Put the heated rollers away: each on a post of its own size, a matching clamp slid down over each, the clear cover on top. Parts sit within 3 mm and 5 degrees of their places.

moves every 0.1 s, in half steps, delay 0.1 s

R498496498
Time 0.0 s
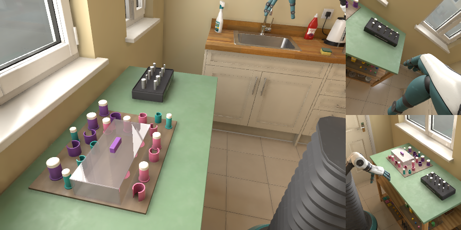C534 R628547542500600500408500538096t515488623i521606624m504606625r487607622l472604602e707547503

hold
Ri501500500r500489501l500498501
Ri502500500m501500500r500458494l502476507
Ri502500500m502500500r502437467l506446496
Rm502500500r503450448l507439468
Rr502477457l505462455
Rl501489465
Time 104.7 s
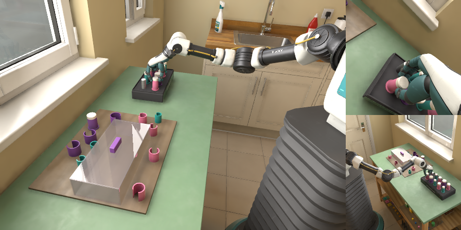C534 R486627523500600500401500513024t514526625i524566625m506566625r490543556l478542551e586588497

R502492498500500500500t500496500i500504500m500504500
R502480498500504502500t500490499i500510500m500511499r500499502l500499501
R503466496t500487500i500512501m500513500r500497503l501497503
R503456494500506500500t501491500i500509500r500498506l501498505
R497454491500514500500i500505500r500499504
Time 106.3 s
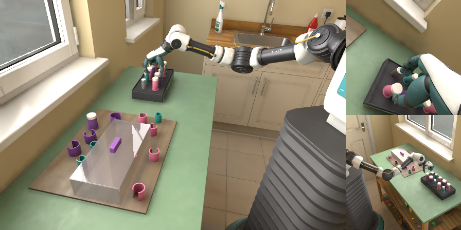C534 R484618522500600500403500526052t515513625i524580625m506581625r490540566l479539559e584587495

B520504521
B530507532
B537509539
B541510543
B542511544
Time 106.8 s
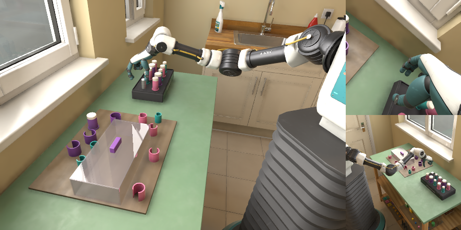C534 R459618497500600500401500516052t515513625i524580625m506581625r490540566l479539559e558587479

R508494501 B540510542
B534508536
B526506528
B516504518
hold
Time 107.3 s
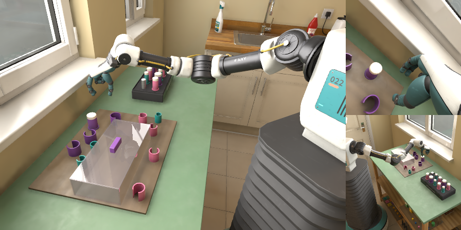C534 R431618461500600500400500502052t515513625i524580625m506581625r490540566l479539559e535587461

hold
hold
hold
hold
hold
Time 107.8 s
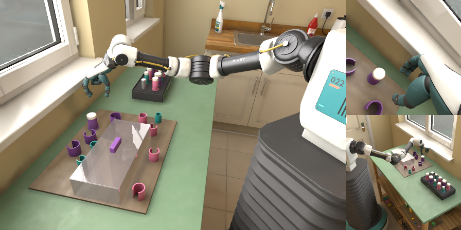C534 R431618461500600500400500502052t515513625i524580625m506581625r490540566l479539559e534587460

hold
hold
hold
R500508490
R492522474500502500500
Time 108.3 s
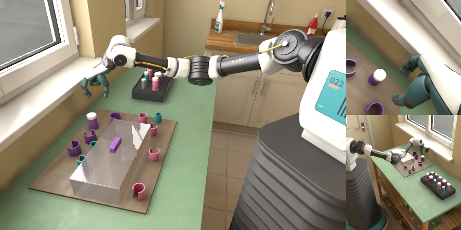C534 R431618461500600500400500502052t515513625i524580625m506581625r490540566l479539559e534588459

R485542457
R480552450500502500500
R483548455500502500500
R489530470
R496510487502502500500
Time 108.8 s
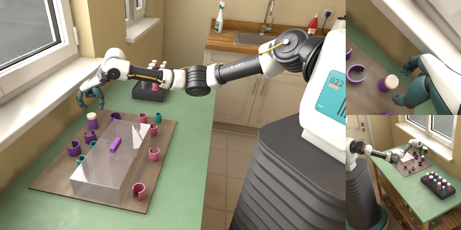C534 R426630451500600499400500504052t515513625i524580625m506581625r490540566l479539559e530594446

hold
R504496499
hold
hold
hold
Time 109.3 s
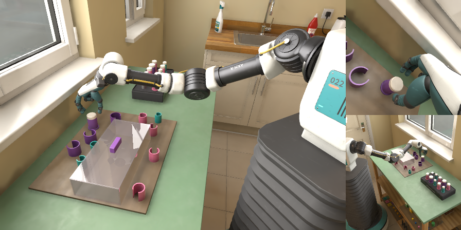C534 R426631450500600500400500504052t515513625i524580625m506581625r490540566l479539559e530594445

hold
R504494499
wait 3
R502512498t500505500i500495500m500495500
R502528498500500502500
R503532496t500505500i500495500m500495500
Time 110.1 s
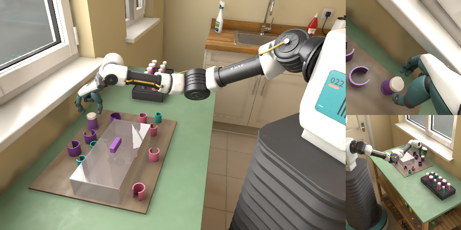C534 R426634449500600500400500504045t515517625i524577625m506577625r490540566l479539559e530595444

R502524498t500504500i500495500m500495500
R504512501t500504500i500495500m500495500
Rt500504500i500495500m500495500
R504496499t500505500i500495500m500495500
Rt499500500i500495500m500495500
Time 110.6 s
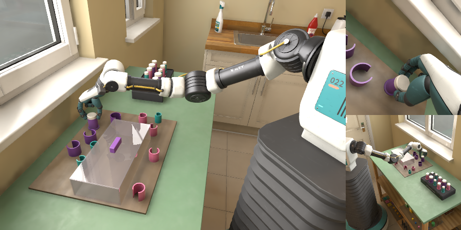C534 R425638449500600500400500504034t515521625i524570626m506571626r490540566l479539559e530596444

Rt500504499i500499499m500499499
Rt501509498i499498499m500498498r500500498l500500498
Rt501514497i499497499m500496498r500500497l501500497
R504492501i499495499
R505480505500504500500i499494499m500494499r500500497l501501497
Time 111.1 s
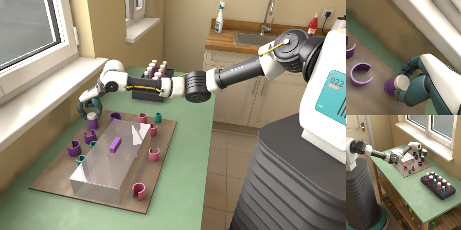C534 R425638449500600500400500504033t515523624i524570625m506570625r490540563l479539557e530596444

R510466516500508500500r500500497
R518450539500520500500m500494498l500500498
R526438561500530500500r500500497l500500498
R529440570500534500500
R528448565500532500500i500494499r500501497l500501498
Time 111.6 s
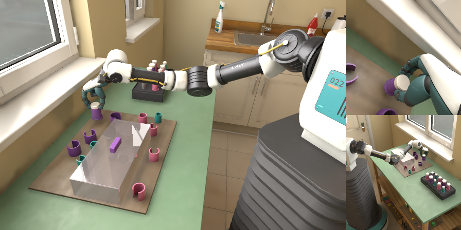C534 R429627460500600500403500523032t515523624i523570625m506570625r490540559l479540553e534593453

R520462548500524500500
R513474529500516500500
R508488512r500501499l500501499
hold
R502494498
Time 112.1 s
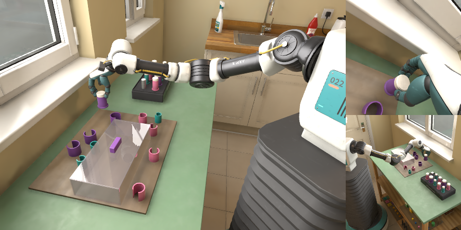C534 R432622468500600500406500535032t515523624i524570625m506570625r490541557l478541552e535590459

Rr499501499l500501499
hold
B500500495
B500500482
B500500464
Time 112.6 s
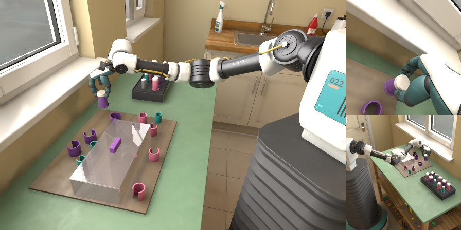C534 R434622472500600500407500537032t515523624i524570625m506570625r490542556l478542551e537590460

B499500449
B499500442
B499500443
B499500451
B499500466
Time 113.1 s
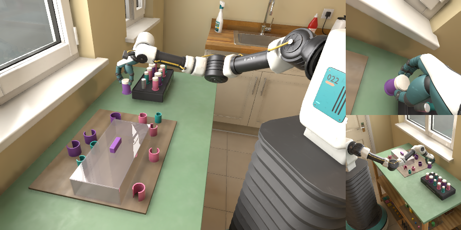C534 R457621506500600500416500554032t515523624i524570625m506570625r490542556l478542551e555590475

hold
hold
hold
hold
hold
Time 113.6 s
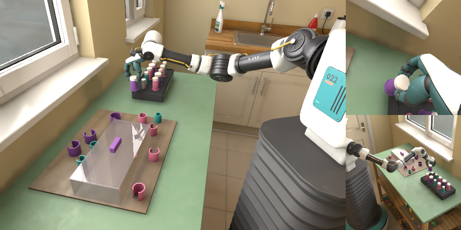C534 R460622510500600500418500557032t515523624i524569625m506570625r490542556l478542551e558590476

hold
R504480499
R508464503500502500500
R517446521500510500500
R528444539500518500500t502511498r500501499
R541460558500524500500
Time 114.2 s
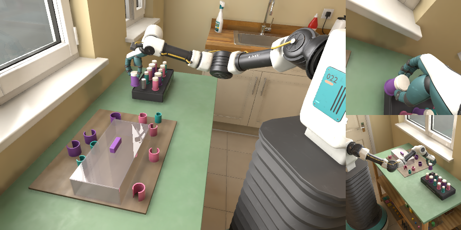C534 R463613514500600500421500562032t515523624i524569625m506570625r490542556l478542551e559585480

R546484564500526500500
R539496555500522498500
R527500535500516500500
R514504514
R508510503
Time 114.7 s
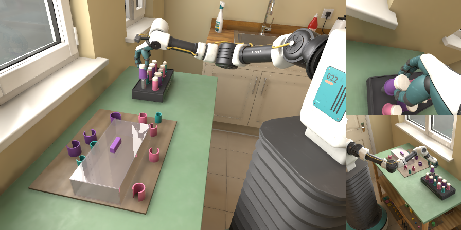C534 R470612526500600499432500574032t516523624i524570625m506570625r490543556l478542551e565580486

R504514499502500502500
R503518496
R502524498
R502530498
R505538497
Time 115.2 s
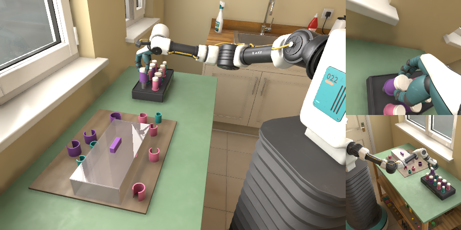C534 R470619526499600500432499574032t516523624i524570625m506570625r490543556l478542551e566582486

R503540496500500500500
R502534498
R503524496
hold
R505500497t500511498m500495499
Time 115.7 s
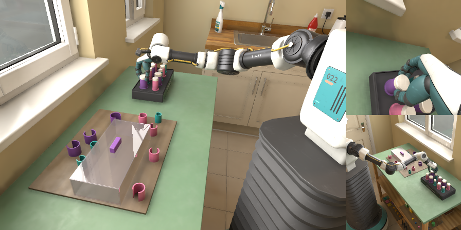C534 R470627526499600500432499574032t516523624i524570625m506570625r490543556l478542551e566586484

hold
hold
R502496498
hold
hold
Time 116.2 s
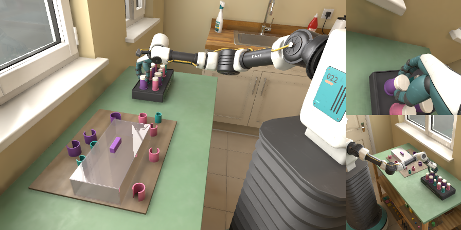C534 R470627526499600500432499574032t516523624i524570625m506570625r490543556l478542551e566586483

R502496498500498500500t500506499i499497499m500497499
R502496498500496500500t500501500i500500501m500499500
R502492498500500500500t500498500i500502500m500502500
R505488497t500496500i500504500m500505500
R503478496t500490500i500511500m500511500r500499502l500499501
R501464494t500488500i500513500m500513500r501497503l501497503
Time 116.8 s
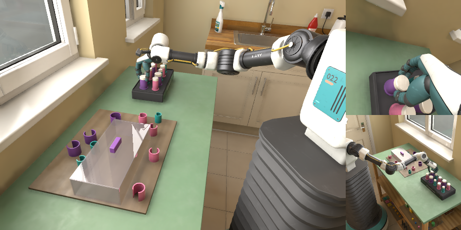C534 R470626526499600500432500573039t515519624i524573626m506574626r490543556l478542551e566585484

R495446479500496500500t500492500m500509500r500498506l501498506
R487436459500488500500r500499504l501499504
R475452431500480500500i500501500l500500502
R467478407500472500500r500500502l500500502
R459500392500468500500
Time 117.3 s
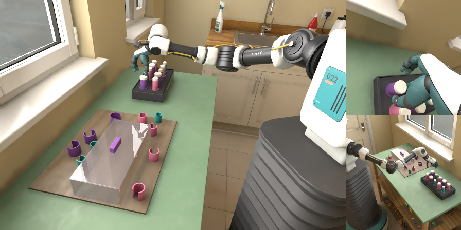C534 R466615516499600500425499566060t515510624i524584626m506585626r490540561l478540556e563585482

R457508391500468500500r500500502
R456512389500466500500r500500502l500500502
R458512390500466500500r500500502
R457510391500468500500r500500502
R458510390500468500500
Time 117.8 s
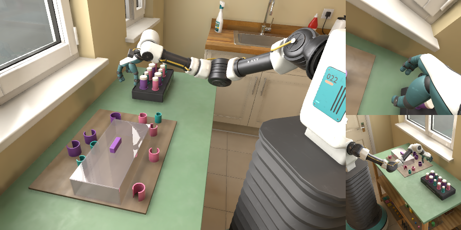C534 R455618488499600500409499542060t515509624i524584626m506585626r490540565l478540559e553596467

R457510391500468500500r500500501l501499501
R458512390500466500500
R457510391500466500500
R459512392500466500500
R459512392500468500500
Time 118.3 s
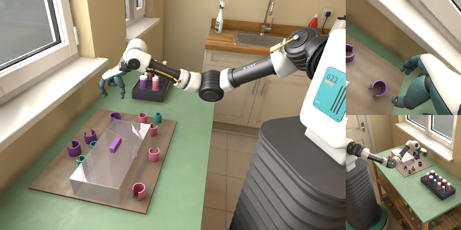C534 R443622461500600500401500513060t515510624i524584626m506585626r490540566l479539560e542599447

R459518392500468500500
R459524394500468500500
R460532398500470502500
R469540416500476502500
R478546436500480502500
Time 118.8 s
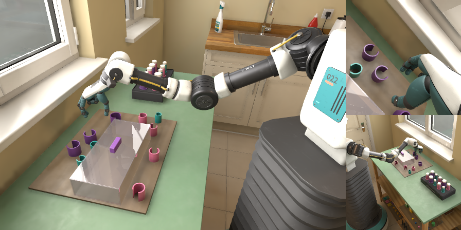C534 R432629434500600500401500486060t515510624i524584626m506585626r490540566l479539560e533594428

R488540464
R497528483500496500500
R503514496
hold
R504494499500500502500
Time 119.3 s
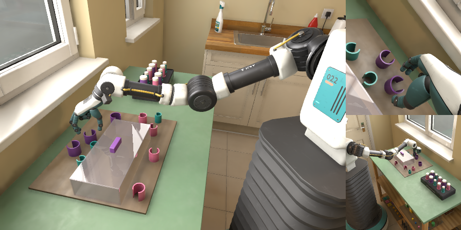C534 R429637428501600500402501479060t515510624i524584626m506585626r490540566l479539560e531593424

hold
hold
hold
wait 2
R504496501
hold
